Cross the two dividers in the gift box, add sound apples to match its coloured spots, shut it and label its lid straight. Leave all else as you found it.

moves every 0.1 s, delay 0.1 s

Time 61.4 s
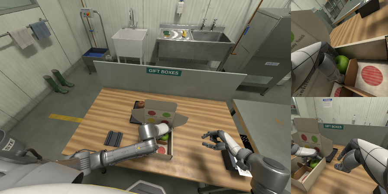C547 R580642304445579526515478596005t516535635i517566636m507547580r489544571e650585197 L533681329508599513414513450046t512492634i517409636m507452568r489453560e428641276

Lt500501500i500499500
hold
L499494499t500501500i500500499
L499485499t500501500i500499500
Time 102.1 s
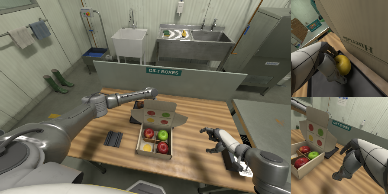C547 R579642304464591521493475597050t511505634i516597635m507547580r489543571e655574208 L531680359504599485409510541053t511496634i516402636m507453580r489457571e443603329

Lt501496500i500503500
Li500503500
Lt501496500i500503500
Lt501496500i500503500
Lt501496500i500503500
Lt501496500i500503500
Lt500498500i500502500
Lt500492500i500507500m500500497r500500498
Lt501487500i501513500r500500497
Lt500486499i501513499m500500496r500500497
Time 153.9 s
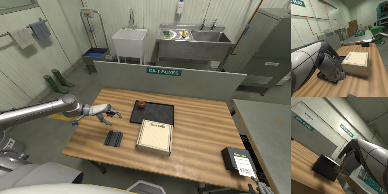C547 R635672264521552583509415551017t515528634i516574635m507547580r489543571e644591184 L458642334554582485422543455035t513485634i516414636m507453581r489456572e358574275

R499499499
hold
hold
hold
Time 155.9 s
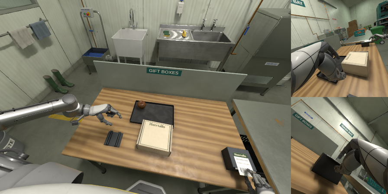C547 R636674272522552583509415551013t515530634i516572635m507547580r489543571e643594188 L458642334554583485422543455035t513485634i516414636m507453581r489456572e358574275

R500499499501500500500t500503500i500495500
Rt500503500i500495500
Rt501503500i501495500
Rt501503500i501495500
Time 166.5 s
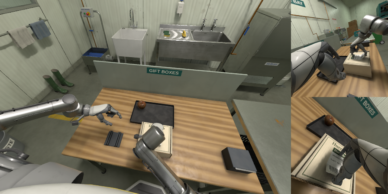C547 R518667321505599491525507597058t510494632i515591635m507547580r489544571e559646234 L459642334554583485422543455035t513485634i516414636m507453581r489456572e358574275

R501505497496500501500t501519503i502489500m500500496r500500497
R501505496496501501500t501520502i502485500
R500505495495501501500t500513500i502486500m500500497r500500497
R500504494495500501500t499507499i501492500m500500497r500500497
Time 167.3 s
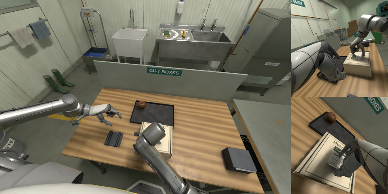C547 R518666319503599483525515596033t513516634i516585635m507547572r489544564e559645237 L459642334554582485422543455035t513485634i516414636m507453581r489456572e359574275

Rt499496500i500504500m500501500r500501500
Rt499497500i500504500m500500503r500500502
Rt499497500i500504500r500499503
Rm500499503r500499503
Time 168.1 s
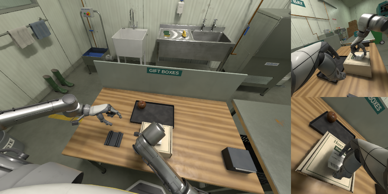C547 R518666318504599484525515596044t512508634i516590636m507547578r489544569e558646237 L459642334554582485422543455035t513485634i516414636m507453581r489456572e359574275

R501505495501500500500t499495500i500511500e505501496
R501506495501500500500i501511499
R501506495501501500500i501511499
R501506495501501500500i501512499
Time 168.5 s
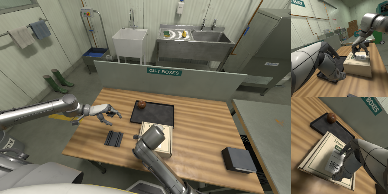C547 R517666316504599487525511596052t511503634i516595635m507547580r489544571e560646235 L459642334554582485422543455035t513485634i516414636m507453581r489456572e359574276

R501506496501500500500i501511499
R501506497501500500500
Ri501510499
hold
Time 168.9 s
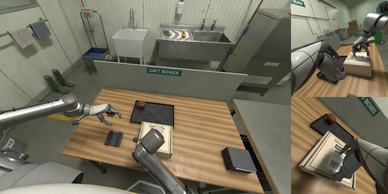C547 R517667315505599491525508596054t511502634i516599636m507547580r489544571e561646233 L459642334554582485422543455035t513485634i516414636m507453581r489456572e359574276

R502505500499500500500
hold
hold
R503503504
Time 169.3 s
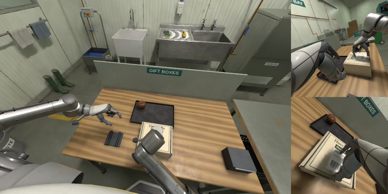C547 R517667316505599491525507597055t511502634i516601636m507547580r489544571e561646233 L459642334554582485422543455035t513485634i516414636m507453581r489456572e359574276

R504501508i501506499
R504501512i501504499
R504501512i501501499
R503501508i501500499
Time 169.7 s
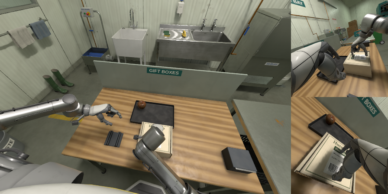C547 R518667319505599490525508596056t511502634i517603635m507547580r489544571e561646236 L459642334554582485422543455035t513485634i516414636m507453581r489456572e359574275

Ri500500499
hold
Ri500501500
R501501498i500500501
R500501491i500499501
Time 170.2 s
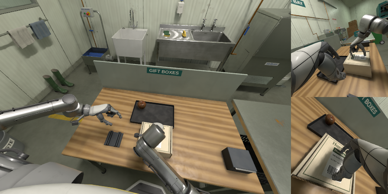C547 R518667320505599490525509596056t511502634i517602634m507547580r489544571e561646237 L459642334554582485422543455035t513485634i516414636m507453581r489456572e359574275

R498502483
R497502477i500496501
R496502473i500495501e501502483
R496502472i500495501
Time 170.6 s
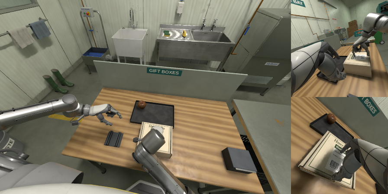C547 R517667312505599490525508596056t511502634i516602635m507547580r489544571e561647230 L459642334554582485422543455035t513485634i516414636m507453581r489456572e359574275

R497502472i500495501
R496502472
R496502472i500496500
R496502474i500496500
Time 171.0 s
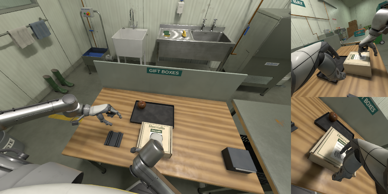C547 R515667302505599490525508596054t511502634i516600636m507547580r489544571e561648222 L459642334554582485422543455035t513485634i516414636m507453581r489456572e359574275

R497501477
R499501485
R500501493i501498500
Ri501499500
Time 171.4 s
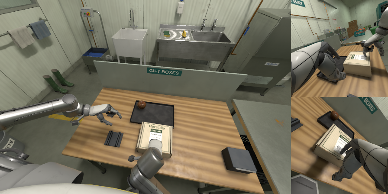C547 R514667296505599490525508596054t511502634i516598635m507547580r489544571e562648217 L459642334554582485422543455035t513485634i516414636m507453581r489456572e359574275

hold
hold
R501502499
R501503500i501499501
R502502506i501500501e501500508
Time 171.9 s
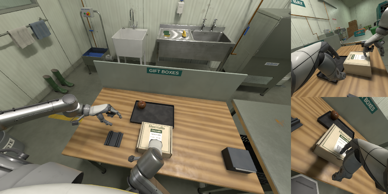C547 R514668296505599490525509596053t511502634i516598635m507547580r489544571e561648217 L459642334554582485422543455035t513485634i516414636m507453581r489456572e359574275

R503502512e501500513
R505502518i501504500
R505502520i501507499
R505502519i501508499
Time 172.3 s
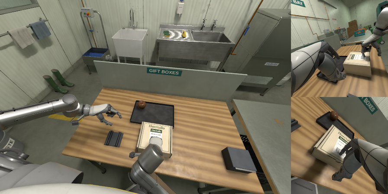C547 R515667302505599490525508596051t511502634i516592636m507547580r489544571e562648224 L459642334554582485422543455035t513485634i516414636m507453581r489456572e359574276

R504503517i500510499
R503503510i500510499
Ri500515499
Ri500513499
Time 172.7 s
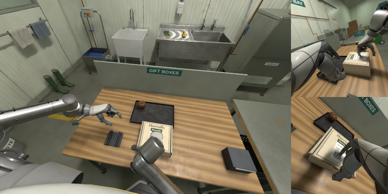C547 R516667307505599490525508596052t511502634i516594636m507547580r489544571e561647227 L459642334554582485422543455035t513485634i516414636m507453581r489456572e359574276

Ri500511499
Rt500499500i500508499
R501495500t500503500i500499500
R502486500i500496500
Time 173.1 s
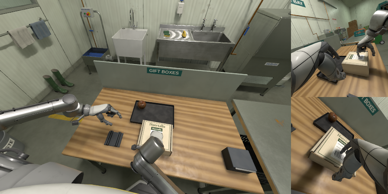C547 R516667307505599490525508597056t511502634i516602635m507547580r489544571e561647227 L459642334554582485422543455035t513485634i516414636m507453581r489456572e359574276

R502480499503501501500i500495500
R504482496509501501500t500501500i500498500
R510486495514502502500t500510500i500490501m500500498r500500499e520501487
R517489495517502503500t500501500i500499500m500500501r500499500
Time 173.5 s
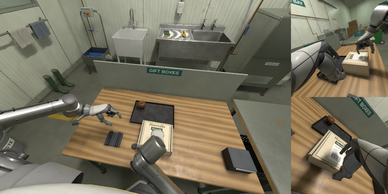C547 R517660307504600498526501597051t511505634i516597636m507547580r489544571e564647224 L459642334555582485422543455035t513485634i516414636m507453581r489456572e359574275

R524491495518502503500t500498500m500500501
R529491494519501503500m500500501r500500501
R534490493519501503500
R537488492519501504500e550488466
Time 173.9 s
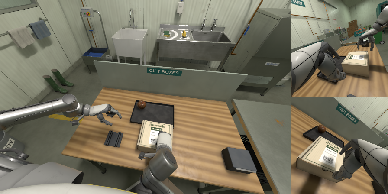C547 R527656306499597523528478593050t511506634i516596636m507547580r489543571e580646212 L459642334554582485422543455035t513485634i516414636m507453581r489456572e359574275

R540487491519501504500e552483465
R543485491519501504500e552478463
R546484491519501505500e550474462
R547483491519501505500e549469462
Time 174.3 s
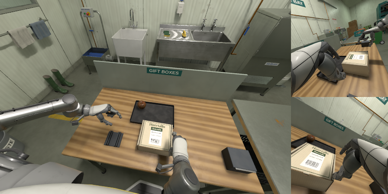C547 R543650305495588548532456584050t511505634i516597635m507547580r489544572e601638197 L459642334554582485422543455035t513485634i516414636m507453581r489456572e358574275

R547482492519500506500e546465464
R548480492519499506500e543461466
R546481493518499505500e538462471
R542482494516499505500e532464477
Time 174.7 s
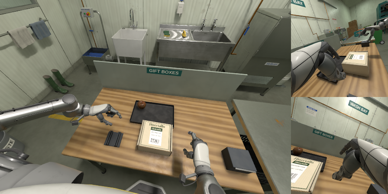C547 R562641303488572569536439570050t511505634i516597635m507547580r489544572e619622184 L459642334555582485422543455035t513485634i516414636m507453581r489456572e358574275

R535485495513499505500e525470485
R526489496510499504500e519477491
R515494497506500502500
R506497498
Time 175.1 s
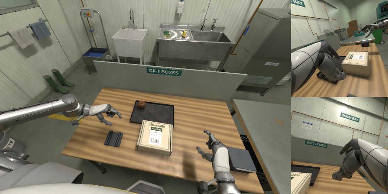C547 R575635302483559579539430560050t511505634i516597635m507547580r489544572e627612179 L459642334554582485422543455035t513485634i516414636m507453581r489456572e358574275

R502499499501500500500
hold
R500500499
hold
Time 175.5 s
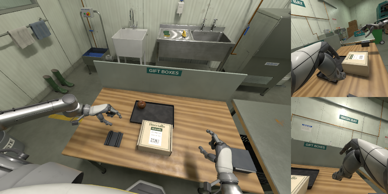C547 R576635302483557580539429559050t511505634i516597635m507547580r489544572e627612179 L459642334554582485422543455035t513485634i516414636m507453581r489456572e358574275

hold
hold
hold
hold
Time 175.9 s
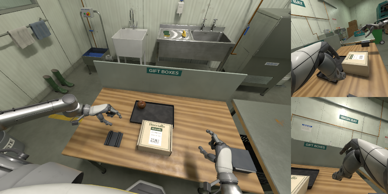C547 R575635302483557580539429559050t511505634i516597635m507547580r489544572e627612179 L459642334554582485422543455035t513485634i516414636m507453581r489456572e358574275

hold
hold
hold
hold
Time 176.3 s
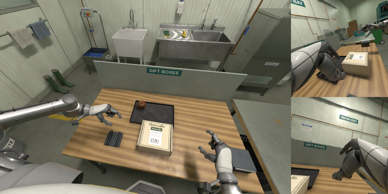C547 R575635302483557580539429559050t511505634i516597635m507547580r489544572e627612179 L459642334554582485422543455035t513485634i516414636m507453581r489456572e358574275

done
